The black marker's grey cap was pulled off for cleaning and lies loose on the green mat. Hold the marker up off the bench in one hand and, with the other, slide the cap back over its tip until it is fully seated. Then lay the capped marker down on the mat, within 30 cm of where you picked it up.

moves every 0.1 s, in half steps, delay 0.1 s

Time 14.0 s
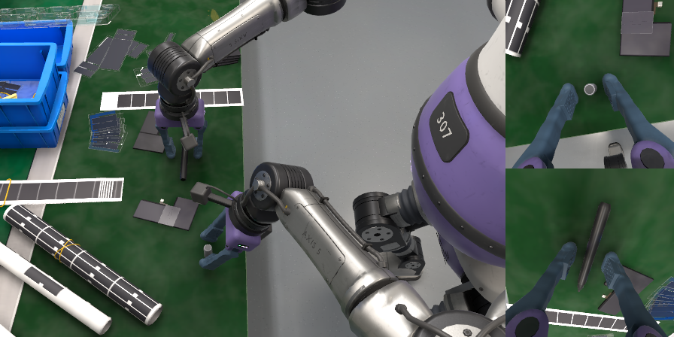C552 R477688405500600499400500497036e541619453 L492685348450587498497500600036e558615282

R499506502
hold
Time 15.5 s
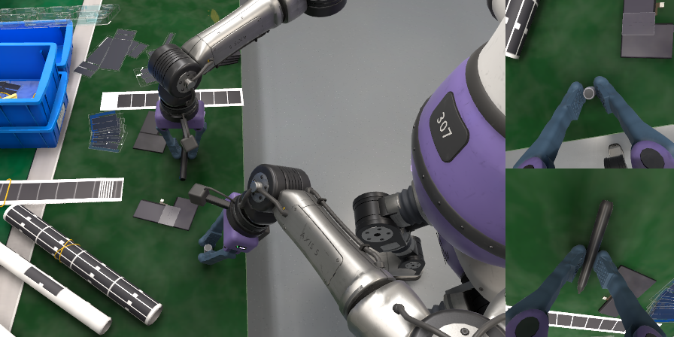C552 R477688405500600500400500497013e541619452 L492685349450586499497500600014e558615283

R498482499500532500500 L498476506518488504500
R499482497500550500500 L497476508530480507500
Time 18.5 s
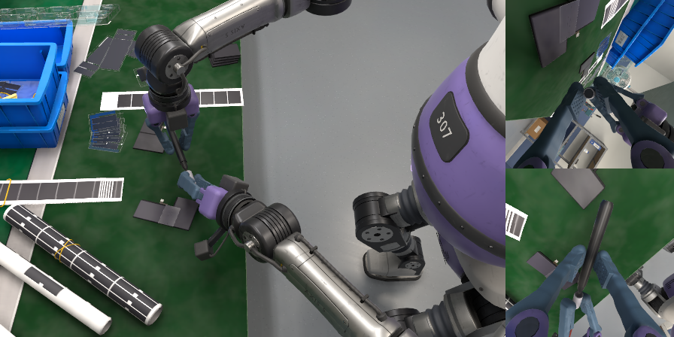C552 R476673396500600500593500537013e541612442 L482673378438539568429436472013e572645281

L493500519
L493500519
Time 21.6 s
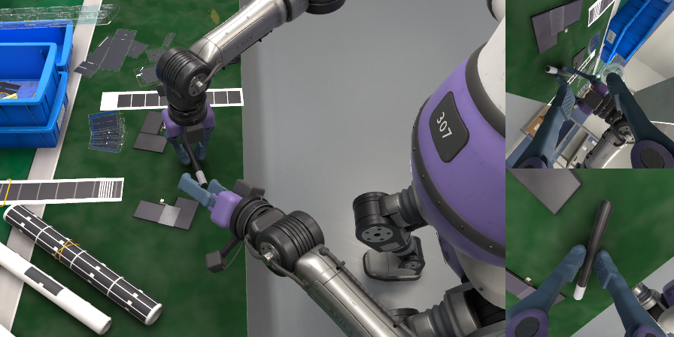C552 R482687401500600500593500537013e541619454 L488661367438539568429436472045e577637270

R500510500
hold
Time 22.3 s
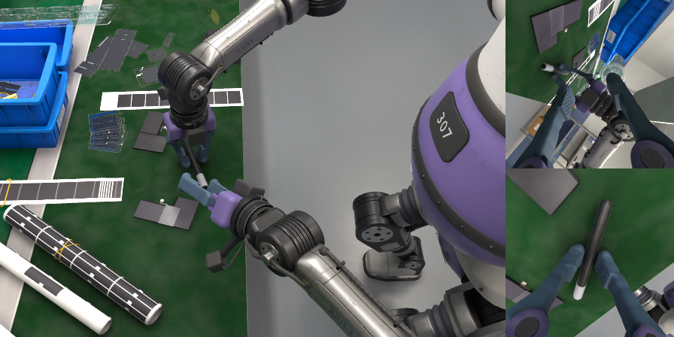C552 R482688401500600500593500537026e541620454 L488661367438538568429436472045e577637270

hold
hold
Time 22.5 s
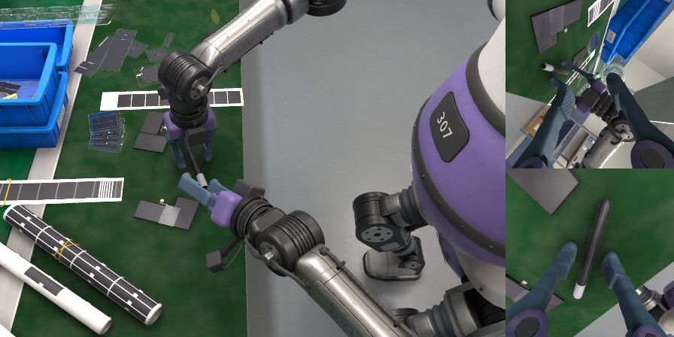C552 R482688401500600500593500537035e541620454 L488661367438539568429436472045e577637270

R497492501
R497470501
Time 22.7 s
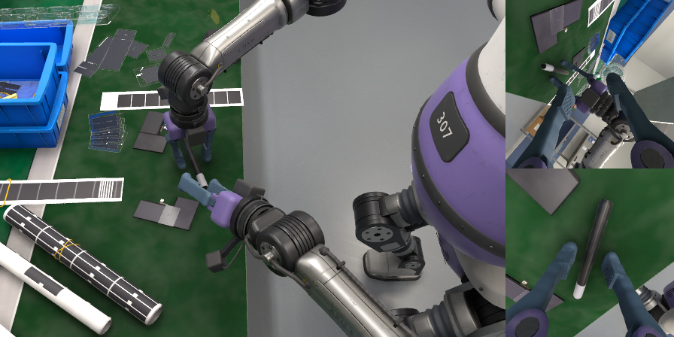C552 R482688401500600500593500537036e541620454 L488661367438539568429436472045e577637270

R500438500500500500516
R504412499
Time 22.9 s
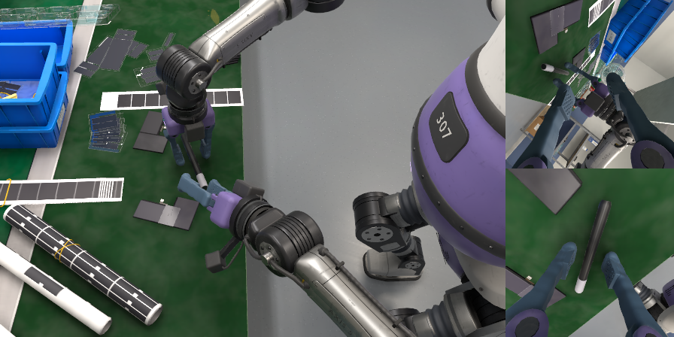C552 R482683401500600500593500537036e540619454 L488661367438539568429436472045e577637270

R504406499500500500524
R506416500
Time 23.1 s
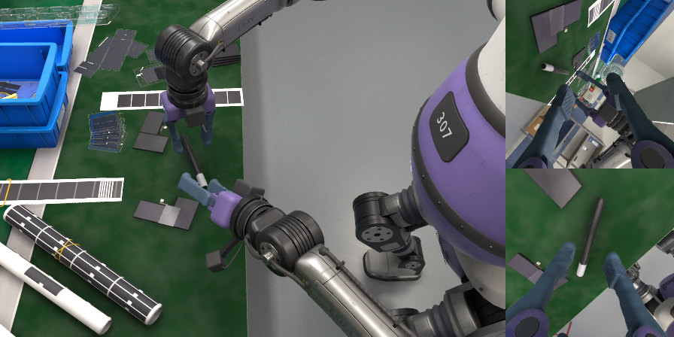C552 R482673401499600500593501538048e540614457 L488661367438539568429436472045e577637270

R506442500
R504474499
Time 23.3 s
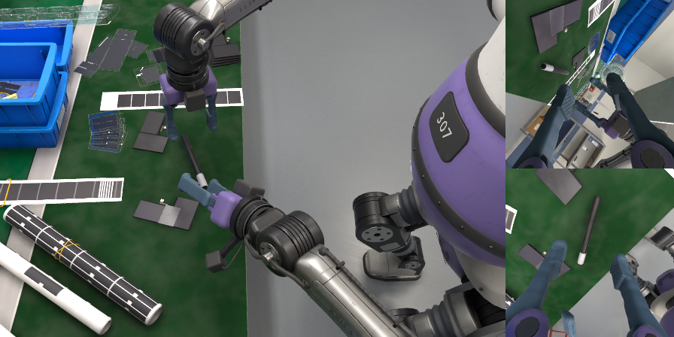C552 R483664401499600500593501537060e539609458 L488661367438539568429436472045e577637270

hold
hold
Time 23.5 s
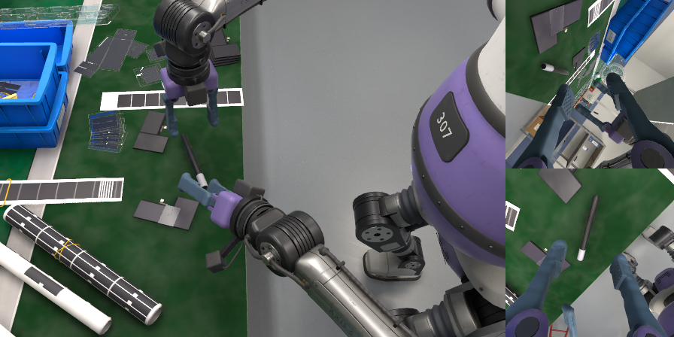C552 R484663401500600500593500538060e539607459 L488661367438539568429436472045e577637270

hold
hold
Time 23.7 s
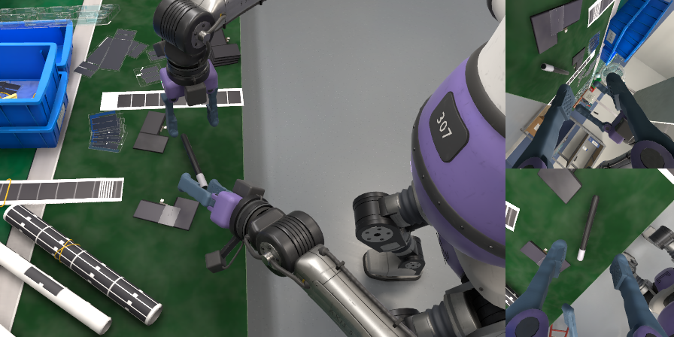C552 R483663401500600500593500537060e539607459 L488661367438539568429436472045e577637270

hold
hold
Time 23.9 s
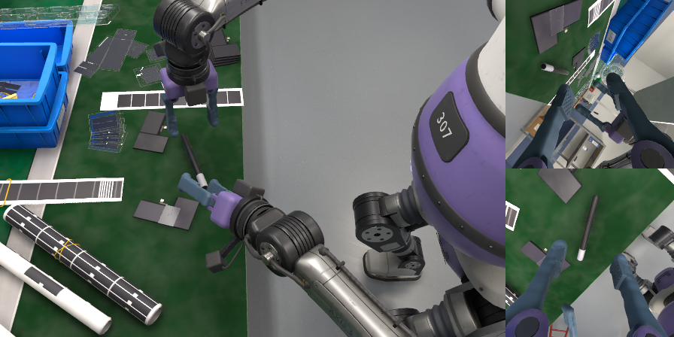C552 R484663401500600500593500537060e539607459 L488661367438539568429436472045e577637270

hold
hold
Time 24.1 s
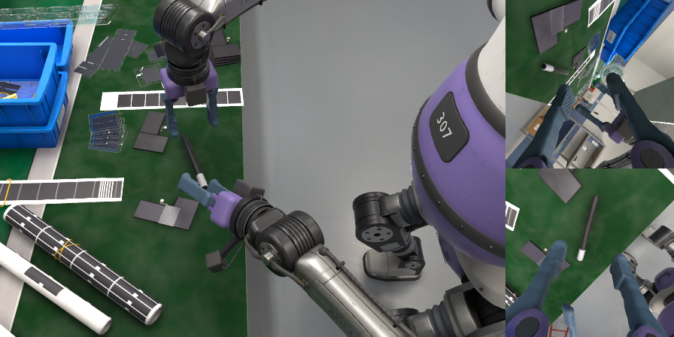C552 R483663401500600500593500537060e539607459 L488661367438539568429436472045e577637270

done
